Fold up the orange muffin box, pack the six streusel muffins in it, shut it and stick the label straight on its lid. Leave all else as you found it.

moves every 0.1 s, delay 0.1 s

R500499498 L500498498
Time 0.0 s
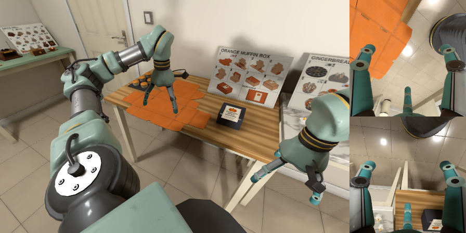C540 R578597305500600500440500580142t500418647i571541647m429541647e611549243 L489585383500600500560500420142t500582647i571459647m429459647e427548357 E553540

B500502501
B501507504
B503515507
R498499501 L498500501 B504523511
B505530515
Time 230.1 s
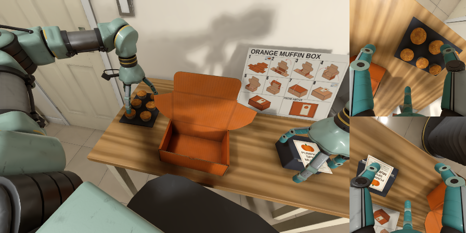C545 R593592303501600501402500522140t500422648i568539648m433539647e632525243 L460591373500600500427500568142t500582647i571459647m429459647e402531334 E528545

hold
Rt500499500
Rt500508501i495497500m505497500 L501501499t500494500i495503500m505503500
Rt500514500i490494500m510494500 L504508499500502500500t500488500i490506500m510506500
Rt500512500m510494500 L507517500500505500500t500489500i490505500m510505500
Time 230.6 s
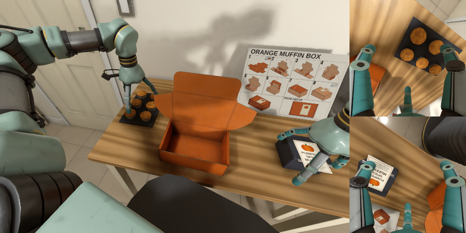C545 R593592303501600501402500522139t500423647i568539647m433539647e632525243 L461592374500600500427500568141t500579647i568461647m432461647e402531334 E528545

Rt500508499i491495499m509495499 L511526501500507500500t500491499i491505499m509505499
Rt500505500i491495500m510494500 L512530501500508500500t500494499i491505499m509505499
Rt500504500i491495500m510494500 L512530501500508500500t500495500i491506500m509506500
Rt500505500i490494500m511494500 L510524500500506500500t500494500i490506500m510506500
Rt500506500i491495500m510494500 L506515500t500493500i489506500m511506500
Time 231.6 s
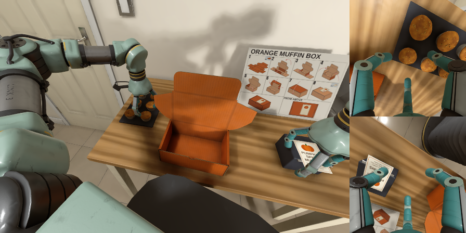C545 R593592303501600501402500522085t500448647i543525647m457525647e632525243 L466605374500600500435500576080t500552646i540477647m460477647e406536338 E528545

Rt500500499i499499500m501500500 Lt500499500i497501500m503501500
Rt500502500i498499500m503499500 Lt500497500i492504499m508504499
Rt500501500i501501500m499501500 Lt500496500i499501500m501501500
Rt500503500 Li497502500m503502500
Li503499500m497498500
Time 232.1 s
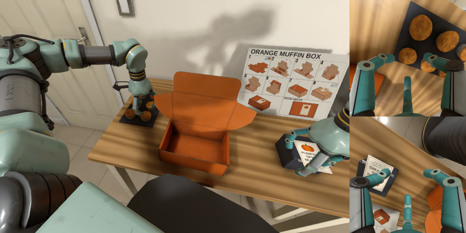C545 R593592303501600501402500522079t500450647i541524647m460523647e632525243 L466605374500600500435500576068t500546647i534480646m466480646e406536338 E528545

Li502499500
hold
hold
L500504498
L500511498
L500523498500501500500
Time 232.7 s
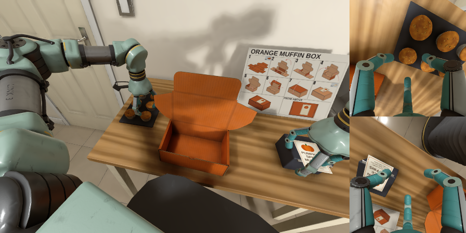C545 R593592303501600501402500522079t500452646i541524647m459524647e632525243 L466606374500600500435500576070t500543647i537479646m463478646e406536338 E528545

L500531499
L500533499
L500528499
L500518499
hold
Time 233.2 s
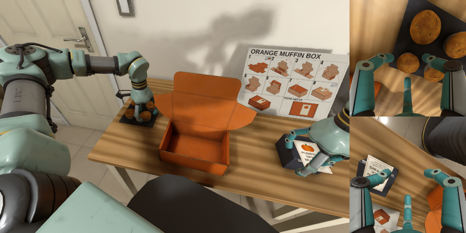C545 R593592303501600501402500522079t500452646i541524647m459524647e632525243 L465617374500600499435500576070t500543647i537479646m463478646e407541339 E528545

hold
hold
hold
Lt500496500i496502500m503502500
Lt500488500i490506500m510506500
Lt500488500i490506500
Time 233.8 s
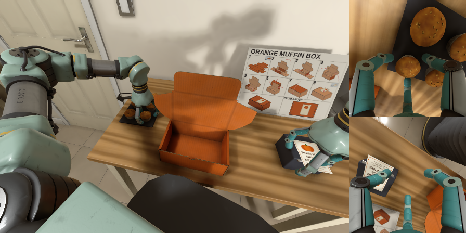C545 R593592303501600501402500522079t500452646i541524647m459524647e632525243 L465619374500600500435500576066t500541647i535480646m464479646e407542339 E528545

Lt500490500i491505500m509506500
Lt500497499i495502499m504503499
Lt500494498i492504497m508505497
Lt500493497i491506496m509505496
Lt500493498i492505497m509504497
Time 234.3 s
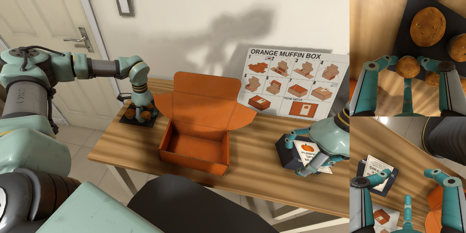C545 R593592303501600501402500522079t500452646i541524647m459524647e632525243 L465619374500600500435500576046t500531646i526485646m473484646e407542339 E528545

L500496498m508504498
L500486498
L500472497m507505498
L497454492501499499500e494479493
L493443483502499499500
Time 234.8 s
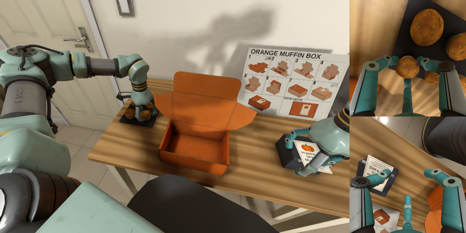C545 R593592303501600501402500522079t500452646i541524647m459524647e632525243 L465616374500600500435500576044t500530646i526486646m474484646e406541339 E528545

L485444465503499497500
L480453448504498496500
L489463436505497495500
L505471433506497494500
L533478444507497494500
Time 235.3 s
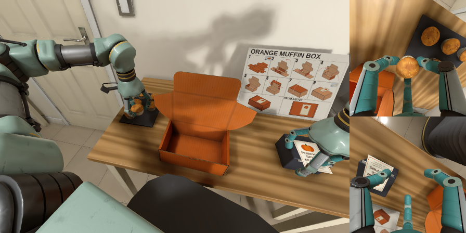C545 R593592303501600501402500522079t500452646i541524647m459524647e632525244 L461596359505600505433499574043t500529646i525486645m474484646e393536327 E528545

L555483457506497494500
L572487469506497494500e551474534
L579490475505498494500
L581490477505498494500
L582490477505498494500
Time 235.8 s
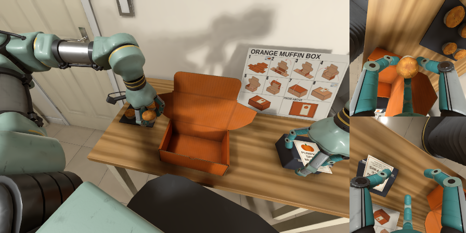C545 R593592303500600501402500522079t500452646i541524647m459524647e632525244 L483590344512598514430498572043t500529646i525486645m474485646e409528338 E528545

L582491477506497494500
L582492478506497494500i493502498m506506497e588483525
L582497481506497493500e587489519
L580505485505498493500e584497514
L571523491505498494500
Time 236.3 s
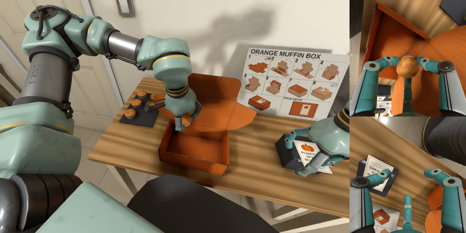C545 R593592303501600501402500522079t500452646i541524647m459524647e631525244 L515587337518596523427497569042t500529646i524486645m474486645e442522347 E528545

L559541497504499495500
L539557500503499496500
L521563501m507504498
L507558500
L500548500e508534505
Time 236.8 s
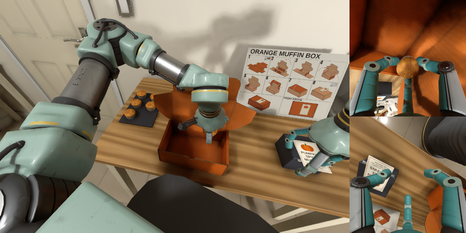C545 R593592303500600501402500522079t500452646i541524647m459524647e631525243 L534605336522594527426498567042t500529646i524486645m473486645e460535351 E528545

L498536499
L498526499
L499516499
hold
Li495504498
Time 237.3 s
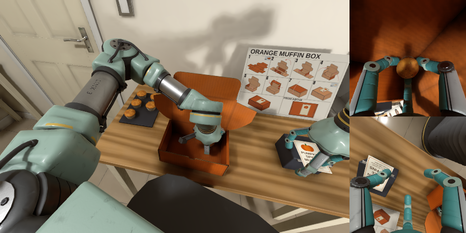C545 R593592303500600501402500522079t500452646i541524647m459524647e631525243 L534618336523593527426498567042t500529646i524486645m474485645e462542352 E528545

hold
hold
hold
hold
L498499500
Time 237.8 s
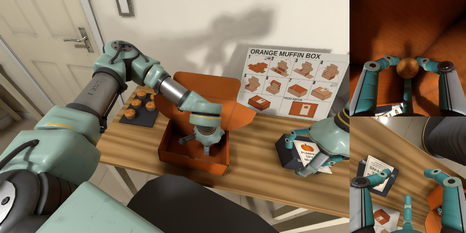C545 R593592303500600501402500522079t500452646i541524647m459524647e631525243 L534618336523593527426498567042t500529646i525487645m474485645e462542352 E528545

hold
hold
L498499500
Li494502498
hold
hold
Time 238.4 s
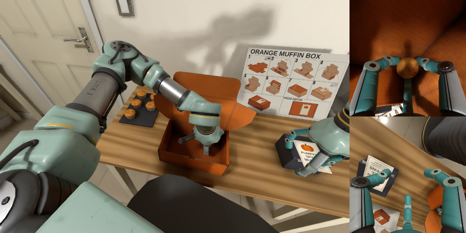C545 R593592303500600501402500522079t500452646i541524647m459524647e631525243 L534618336523593527426498567042t500529646i525487645m474485645e461542352 E528545

Lt500496499i495502499m505503499
Lt500499500i499501500m502501500
Lt500501500i501500500m499500500
Lt500502500i502499500m498499500
Lt500503500i503498500m497499500
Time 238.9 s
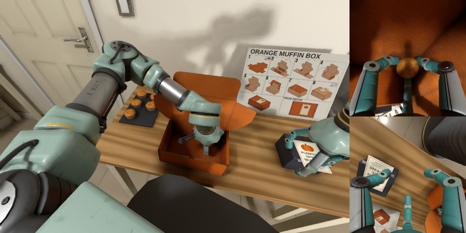C545 R593592303500600501402500522079t500452646i541524647m459524647e631525243 L534618336523593527426498567045t500530646i526486646m473485646e461542352 E528545

Lt500503500i503498500m497498500
hold
hold
L499497499t500501500i501499500
L499487499t500502500i502498500
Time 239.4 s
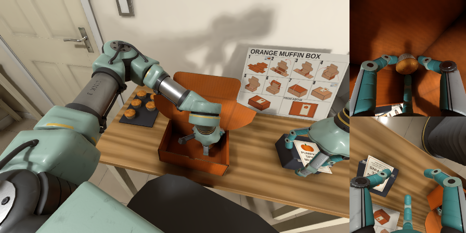C545 R593592303500600501402500522079t500452646i541524647m459524647e631525243 L534618336523593527426498567052t500534646i529484646m469483646e461542352 E528545

L499474499
L499455499i502499501m499499501
L498441499i501499501e491460494
L490431498500498500500t500501500e484453491
L480428496498497501500
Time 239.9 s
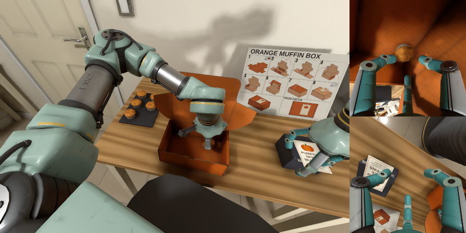C545 R593592303500600501402500522079t500452646i541524647m459524647e631525243 L533602336523593527426498567056t500536646i532482647m468482647e458531351 E528545

L464432494497494501500
L451438493495492502500
L441445493495490502500
L436451494494489503500
L431462500494488503500
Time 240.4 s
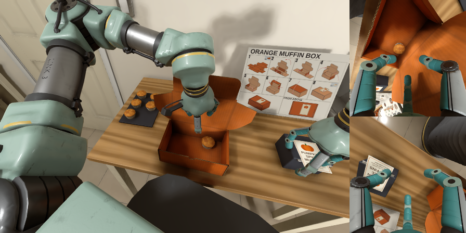C545 R593592303500600501402500522079t500452646i541524647m459524647e631525243 L516579335519595525419500559057t500536646i531482647m468482647e440517345 E528545

L427474506493488503500e427498478
L425490515493488503500e424511477
L424503520493488503500e425521475
L425512524494489503500e429528473
L426516526494489503500
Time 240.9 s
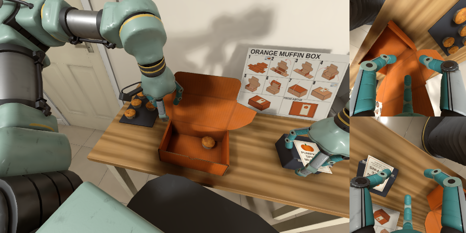C545 R593592303500600501402500522079t500452646i541524647m459524647e632525244 L487574340512598518411502546057t500536646i531482647m468482647e411521336 E528545

L427517528494489503500
L430519530494488503500
L442523538494487503500
L459529548494487503500
L485534557494487503500
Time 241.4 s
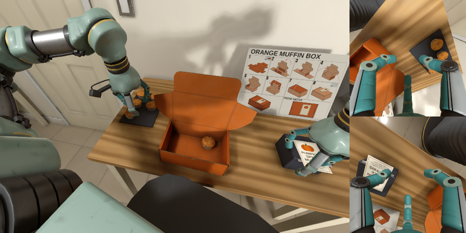C545 R593591303501600501402500522079t500452646i541524647m459524647e632525244 L463583353507599511405503531057t500536646i531482647m468482647e392533326 E528545

L507537561494488504500
L523538563495488503500e547497537
L530538562495489503500
L530535558496490502500
L527531550497491502500
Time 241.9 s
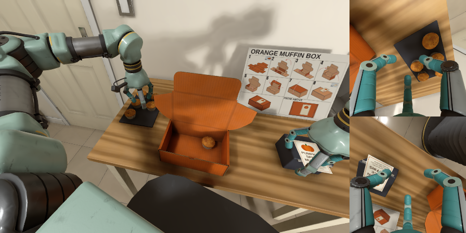C545 R593592303501600501402500522079t500452646i541524647m459524647e632525243 L468598377502600503401501515057t500536646i531482647m468482647e407534338 E528545

L523524540498493501500
L519518531498494501500
L513510519
hold
hold
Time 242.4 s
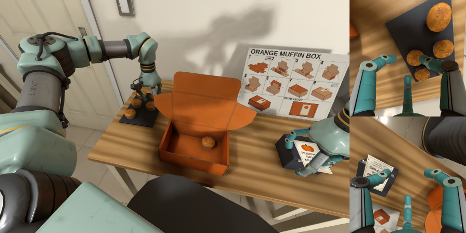C545 R593592303501600501402500522079t500452646i541524647m459524647e632525243 L474605388500600499400500508057t500536646i531482647m468482647e419536344 E528545

L501499500
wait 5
L500498498
hold
hold
hold
L499498500500507500500t500507501i506497500m494497500
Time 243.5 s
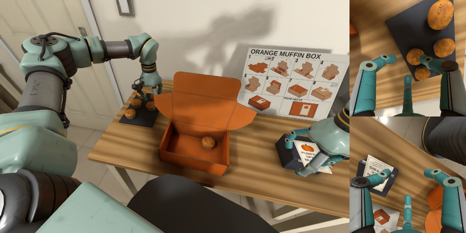C545 R593592303501600501402500522079t500452646i541524647m459524647e632525243 L474605389500600500400500508057t500536646i531482647m468482647e420537345 E528545

L498499501500515500500
L496499502500521500500t500505500m495497500
L496499503501523500500
L495499503501524500500
L495499503500524500500
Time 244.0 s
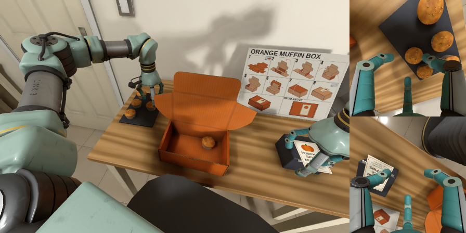C545 R593592303501600501402500522079t500452646i541524647m459524647e632525243 L473605390500600500404500528069t500543647i537479647m463479647e420537345 E528545

L495499502500524500500
L495499502500524500500
L495499503500524500500
L495499503500524500500
L495499503500524500500
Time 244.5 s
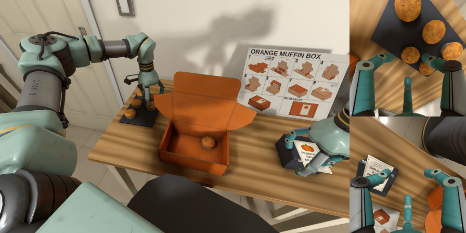C545 R593592303501600501402500522079t500452646i541524647m459524647e632525243 L471606392500600500420500560070t500543646i537479647m463479647e419536345 E528545

L496500502500523500500
L497504501500517500500
L498511500
L499521499
L500530499501502500500
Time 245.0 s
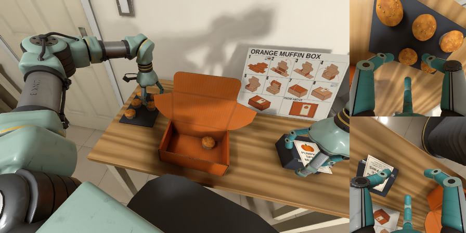C545 R593592303501600501402500522079t500452646i541524647m459524647e632525243 L470609393500600499435500576070t500543646i537479647m463479647e419537345 E528545

L500531499
L500527499
L500517499
hold
hold
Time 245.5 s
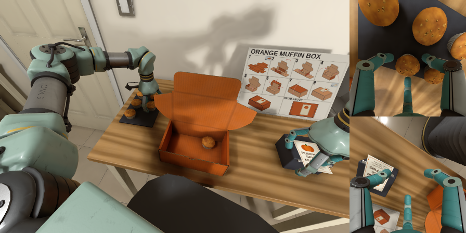C545 R593592303501600501402500522079t500452646i541524647m459524647e632525243 L470618393500600500435500576070t500543646i537479647m463479647e420542345 E528545

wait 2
Lt500492500i492504500m508504500
Lt500488500i489506500m511506500
Lt500488500i489506500m511506500
Lt500497500i496502499m504502499
Lt500494498i492505497m508505497
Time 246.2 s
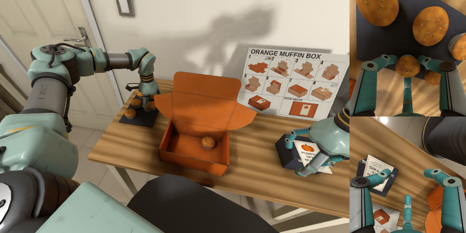C545 R593592303501600501402500522079t500452646i541524647m459524647e632525243 L470619393500600500435500576049t500532647i528484647m472484647e420543345 E528545

Lt500492497i489506496m510506496
Lt500492498
Li491505497
L500491499
L500480499m509505497
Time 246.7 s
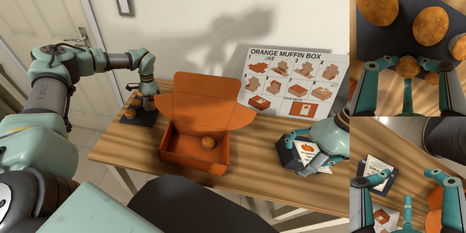C545 R593592303501600501402500522079t500452646i541524647m459524647e632525243 L470619393500600500435500576043t500530646i525485646m474485646e420543345 E528545

L499463495500499500500
L497448488499498500500e495472494
L493441474498495500500
L488445456496492500500
L484454440495490500500
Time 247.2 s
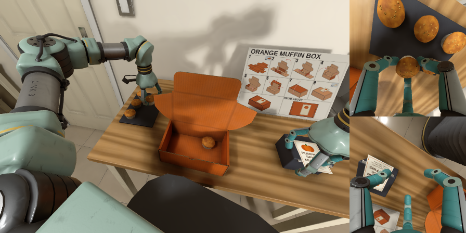C545 R593592302500600501402500522079t500452646i541524647m459524647e632525243 L469603389500600499433501574042t500529646i525486646m475486646e414533342 E528545

L481463430494488500500
L481468426493487500500
L482471424493486500500
L491474422493486501500
L504480422493486501500
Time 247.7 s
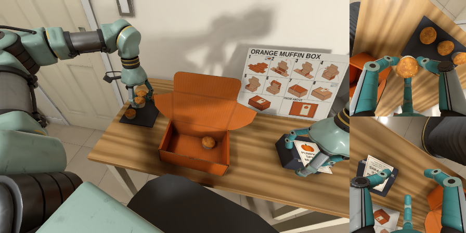C545 R593592303500600501402500522079t500452646i541524647m459524647e632525243 L462590363502600492422506562041t500529646i524486645m475486646e399532331 E528545

L523487426493486501500e499496499
L541495435492485500500e520492513
L557500446492485500500i494505498m508504498
L569505458492486500500
L576507467493486500500
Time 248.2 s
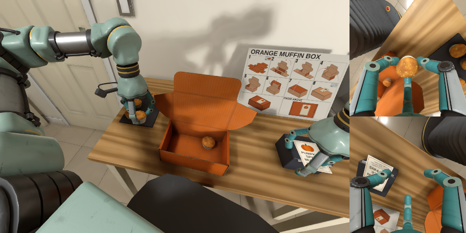C545 R593592303501600501402500522079t500452646i541524647m459524647e632525244 L471586339503599485412510547041t500529646i524486645m476486646e401530333 E528545

L580508473493486499500
L582508476493486499500
L582509477493486499500e578504528
L582509477493486499500e579506523
L582509477493486499500e578510518
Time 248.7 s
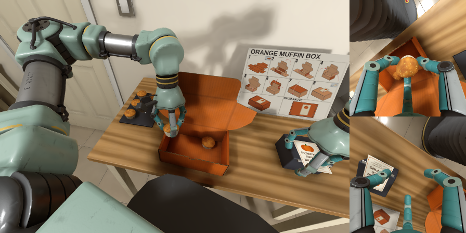C545 R593592303501600501402500522079t500452646i541524647m459524647e632525243 L504589327506597477405512528041t500529646i525487646m476486646e433528348 E528545

L579515478494487498500e575515513
L573526480494488498500
L558541484495490499500i493503498m506505498
L537553489
L519557494
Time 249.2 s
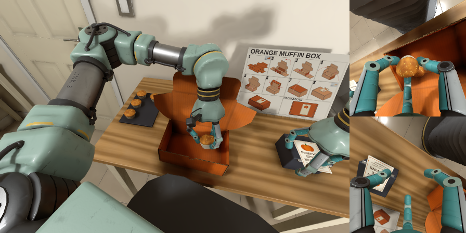C545 R593592303500600501402500522079t500452646i541524647m459524647e631525244 L529596321510595471402514512041t500529646i525487646m476486646e455533351 E528545

L506552496
L501542498
L500531499
L500521499
hold
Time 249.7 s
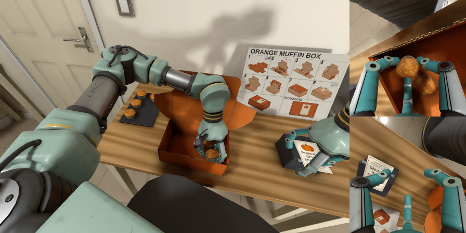C545 R593591303500600501402500522079t500452646i541524647m459524647e631525243 L534616319511595470401514509041t500529646i524486645m475486646e461547352 E528545

hold
L499500499
hold
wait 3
L498499500
hold
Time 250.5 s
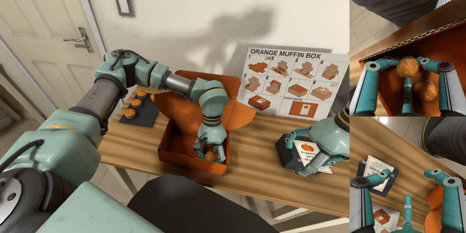C545 R593592303500600501402500522079t500452646i541524647m459524647e631525243 L534618319511595470402515509041t500529646i524486645m475486646e461548352 E528545

Lt500494498i495505498m507504497
hold
hold
Lt500497499i497502499m503502499
Lt500499500i499499500m500500501
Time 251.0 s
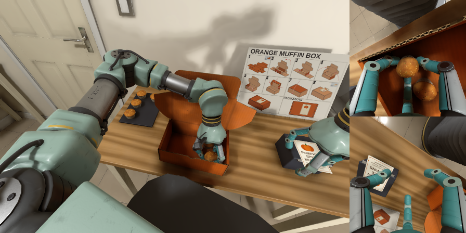C545 R593592303500600501402500522079t500452646i541524647m459524647e631525243 L534618319511595470402515509041t500529646i525487646m476486646e460548352 E528545

Lt500502500i501498500m498499500
Lt500503500i502498500m498499500
Lt500504500i503498500m497499500
Lt500505500i504498500m496497500
Li504498500m496497500
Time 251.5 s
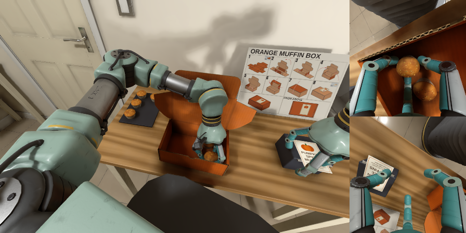C545 R593592303500600501402500522079t500452646i541524647m459524647e631525243 L534618319511595470402515509050t500534646i528484646m472484646e460548352 E528545

hold
Li502498500m498499500
hold
L499492499
L499481499
L499463499
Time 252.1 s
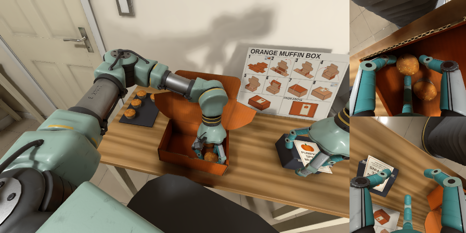C545 R593592303500600501402500522079t500452646i541524647m459524647e631525243 L534617319511595470401515509056t500536646i531482646m469482646e460548352 E528545

L499445499i501500500
L489437501501502500500
L473438505502506499500
L453452510504511499500
L436469514505515499500
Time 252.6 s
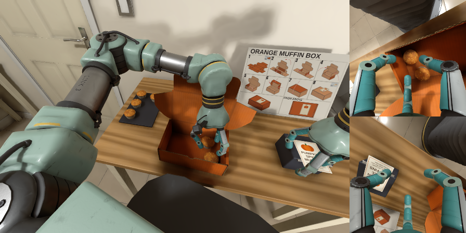C545 R593592303500600501402500522079t500452646i541524647m459524647e631525243 L530598320511595471402515512057t500536646i532482646m469482646e456537352 E528545

L425485517506518500500
L420494518507519500500e429490486
L420498521507519500500e429491481
L421501524507519500500
L423504528507519500500
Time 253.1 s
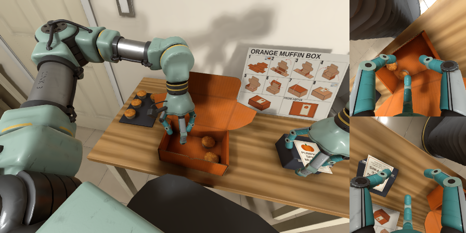C545 R593592303500600501402500522079t500452646i541524647m459524647e632525243 L502592328506597478408514536057t500536646i532482646m469482646e431530347 E528545

L425507532507519500500
L427509536507519501500
L428511538507519501500
L431512543508520501500
L435513548508520500500
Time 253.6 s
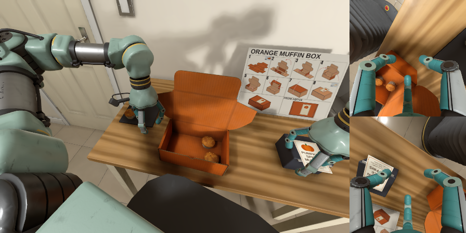C545 R593591303500600501402500522079t500452646i541524647m459524647e632525243 L471596343502599486422510561057t500536646i532482646m469482646e401534334 E528545

L442514555508520500500e474510481
L450515562508520500500
L459515565508519501500
L466514563507517501500
L472511554506514501500
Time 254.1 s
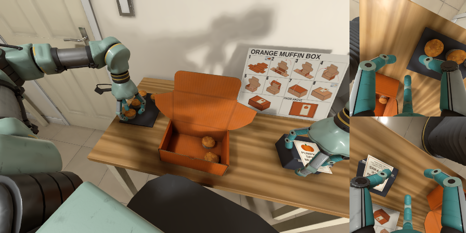C545 R593592303501600501402500522079t500452646i541524647m459524647e632525244 L453602364501600494438505579057t500536646i532482646m469482646e394537328 E528545

L478509543505511501500
L485505530504508501500
hold
L497500507502502500500
hold
